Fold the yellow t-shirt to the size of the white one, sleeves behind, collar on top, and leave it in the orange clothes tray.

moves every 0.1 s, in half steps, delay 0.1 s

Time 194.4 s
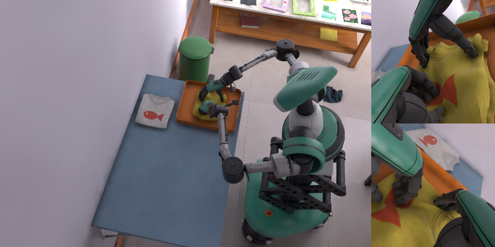C554 R549915594498600491400499503096t516488623i521606624m504606625r488607622l472604602e646866645 L546916570502600509547507412019t516467624i521433625m504434625r488439621l472437609e564868459

Rt499501500
Ri500499501
hold
Rt500501500i499499500m500501500
Rt500502500
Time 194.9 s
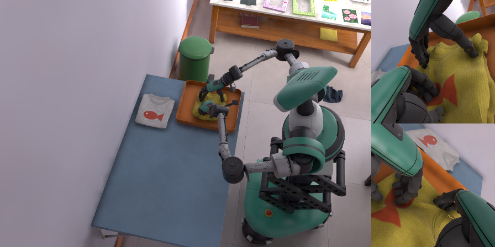C554 R549915594498600491400499503096t515488623i522606624m504606625r488607622l472604602e646866645 L546916570502600509547507412019t516467624i521433625m504434625r488439621l472437609e564868459

hold
Rt500502500
Rt500503501
Ri500499500
Ri500497501
Ri500496501
Rt500501500i500495502
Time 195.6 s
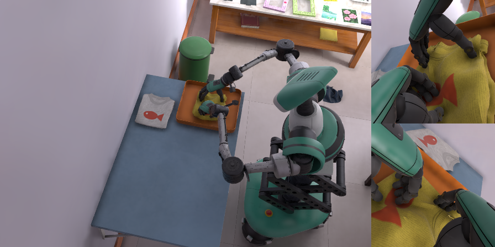C554 R549915594498600491400499503096t515491623i521605624m504607625r488607622l472604602e646866645 L546916570502600509547507412019t516467624i521433625m504434625r488439621l472437609e564868459

Ri500494502m499500500
Ri500494502
Ri500495501
Ri500496501
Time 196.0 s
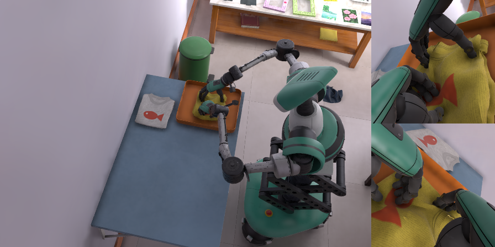C554 R549915594498600491400499503096t515491623i521600626m504606625r488607622l472604602e646866645 L546916570502600509547507412019t516467624i521433625m504434625r488439621l472437609e564868459

hold
Rt500501500i500497501m501500500
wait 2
R501502503i500498500
R502504505
R501504507i500499500m499500500
R501504509
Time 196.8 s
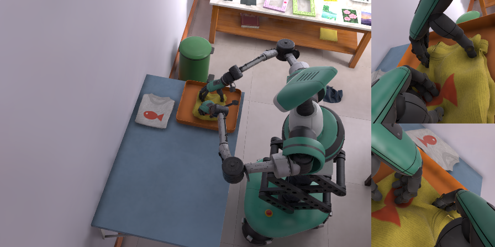C554 R549915594498600491400498503096t516491623i521598626m505606625r488607622l472604602e646866645 L546916570502600509547507412019t516467624i521433625m504434625r488439621l472437609e564868459

R502504512m499500500
R502504512r499499500
R502504512
R501504513
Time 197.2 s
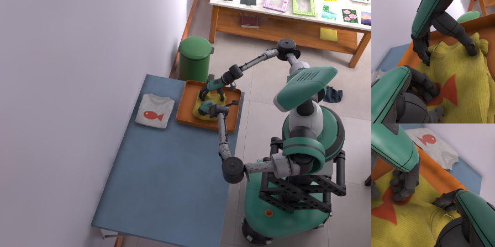C554 R549915596498600491400498503096t517492623i521598626m504607625r488607622l472604602e647866645 L546916570502600509547507412019t516467624i521433625m504434625r488439621l472437609e564868459

R501504513i499498500
R503504514t498501500r500500499
R503504512t497501500m499499500
R502504512t497500500
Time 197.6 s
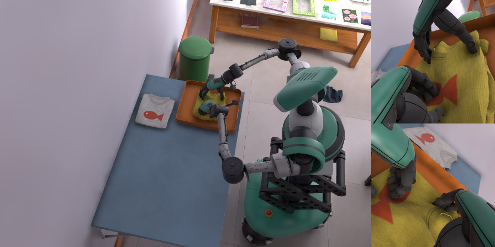C554 R550915598498600491400498503095t518492623i521598626m504607625r487606622l472604602e649865645 L546916570502600509547507412019t516467624i521433625m504434625r488439621l472437609e564868459

R501504513t496500500i499497501
R502506516r500500501
R503506514i500497501
R503506514t495500500
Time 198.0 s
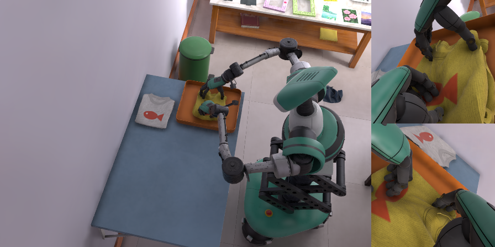C554 R550915599498600491400498503094t517493623i520597626m504607625r487607621l472604602e650865646 L546916570502600509547507412019t516467624i521433625m504434625r488439621l472437609e564868459

R503506514
R503506514t495500500i499499500m499499501
R502506512
hold
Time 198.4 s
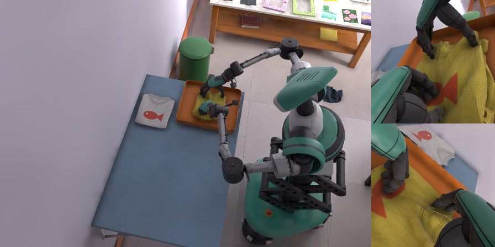C554 R550915601498600491400498503095t515492623i521596627m504607625r487607622l472604602e651864646 L546916570502600509547507412019t516467624i521433625m504434625r488439621l472437609e564869459

Ri499499500m499499500
hold
Rt499500500
hold
hold
Rt499500500
Rt500500499
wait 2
